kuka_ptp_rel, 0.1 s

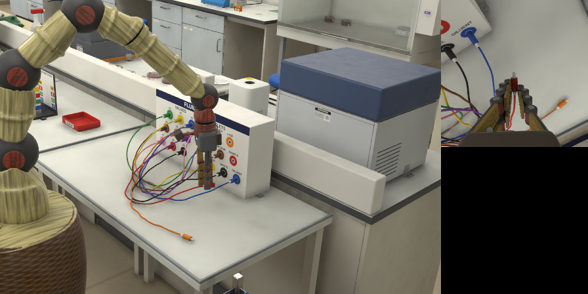R joints 24 7 31 94 -1 44 6, 534 -224 106, 4 -3 -100, -49 -87 1, 12. Torso joints 131. Base. Camera -499 -1369 889, 63 67 -39, 74 -67 4

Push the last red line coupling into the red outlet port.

PTP_REL {A1 -1.03, A2 1.00, A3 -0.69, A4 -1.51, A5 0.95, A6 0.98, A7 -6.40}
GRIP(0.2)
